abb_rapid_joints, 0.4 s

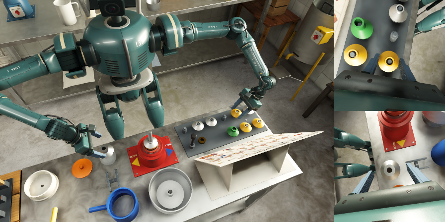R joints 109 73 -124 126 -73 51 -48, 347 -201 120, 1 49 -87, 100 0 0, 92. L joints 54 87 -80 81 -56 71 -109, 342 487 33, -2 -49 -87, -100 1 1, 54. Torso joints 413. Base. Camera 844 -93 926, -57 21 -80, 35 94 1
T_ROB_R: MoveAbsJ [108.9,72.7,-124.3,126.3,-72.9,51.3,-47.7], vmax, fine, tool0;
T_ROB_R: g_MoveTo 91.8;
T_ROB_L: MoveAbsJ [54.0,87.4,-80.3,81.3,-56.4,71.5,-109.0], vmax, fine, tool0;
T_ROB_L: g_MoveTo 54.0;
Set_torso [413.5];
Set_base [0.0,0.0,0.0];

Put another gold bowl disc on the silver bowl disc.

T_ROB_R: MoveAbsJ [108.9,72.7,-124.3,126.2,-72.9,51.3,-47.8], vmax, fine, tool0;
T_ROB_L: MoveAbsJ [56.7,90.5,-76.6,88.5,-58.5,74.6,-101.8], vmax, fine, tool0;
T_ROB_L: g_MoveTo 45.0;
Set_base [-0.1,0.0,0.0];
